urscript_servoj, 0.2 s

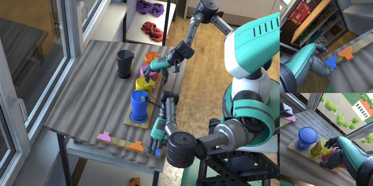R joints 119 41 -92 127 69 -87 87, 456 -50 174, 0 0 -100, 100 -1 0, 58, tips 15 10 124, 24 83 125, 7 83 125, -10 40 64, -21 40 58. L joints 115 46 -112 127 79 -114 164, 397 220 59, 0 7 -100, -9 -99 -7, 62, tips 15 -9 124, 24 -85 125, 6 -85 125, -10 -40 66, -21 -39 60. Torso joints 182. Base. Camera 312 1131 1333, 12 -68 -72, -97 -23 5
servoj([2.0766, 0.7138, -1.6100, 2.2139, 1.2039, -1.5208, 1.5222]) # right
rq_move(102) # right
set_thumb([0.015, 0.010, 0.124]) # right
set_index([0.024, 0.083, 0.125]) # right
set_middle([0.007, 0.083, 0.125]) # right
set_ring([-0.010, 0.040, 0.064]) # right
set_little([-0.021, 0.040, 0.058]) # right
servoj([2.0080, 0.7965, -1.9592, 2.2251, 1.3850, -1.9883, 2.8670]) # left
rq_move(92) # left
set_thumb([0.015, -0.009, 0.124]) # left
set_index([0.024, -0.085, 0.125]) # left
set_middle([0.006, -0.085, 0.125]) # left
set_ring([-0.010, -0.040, 0.066]) # left
set_little([-0.021, -0.039, 0.060]) # left
set_torso([0.182])
set_base([0.000, 0.000, 0.0000])

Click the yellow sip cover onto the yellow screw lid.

servoj([2.0738, 0.7108, -1.6123, 2.2192, 1.2028, -1.5225, 1.5303]) # right
rq_move(101) # right
set_thumb([0.015, 0.011, 0.124]) # right
set_ring([-0.010, 0.040, 0.066]) # right
set_little([-0.021, 0.039, 0.059]) # right
servoj([2.0114, 0.7948, -1.9718, 2.2226, 1.3894, -1.9735, 2.8728]) # left
rq_move(90) # left
set_thumb([0.015, -0.008, 0.124]) # left
set_index([0.024, -0.084, 0.125]) # left
set_ring([-0.010, -0.040, 0.065]) # left
set_little([-0.021, -0.040, 0.059]) # left
set_torso([0.183])
